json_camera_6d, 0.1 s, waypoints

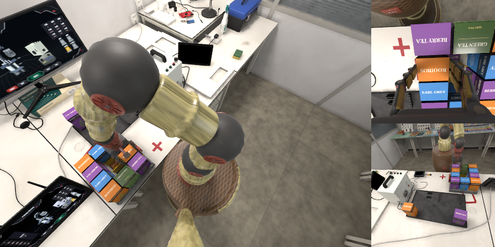R -314 165 811, 0 45 89, -61 71 -36, 80. Base. Camera 955, 0 -45 -89
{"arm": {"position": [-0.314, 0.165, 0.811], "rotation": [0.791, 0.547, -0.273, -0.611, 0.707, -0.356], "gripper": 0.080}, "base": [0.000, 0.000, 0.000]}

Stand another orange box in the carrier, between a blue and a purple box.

{"arm": {"position": [-0.314, 0.165, 0.812], "rotation": [0.792, 0.549, -0.268, -0.611, 0.708, -0.355], "gripper": 0.091}, "base": [0.000, -0.001, 0.000]}
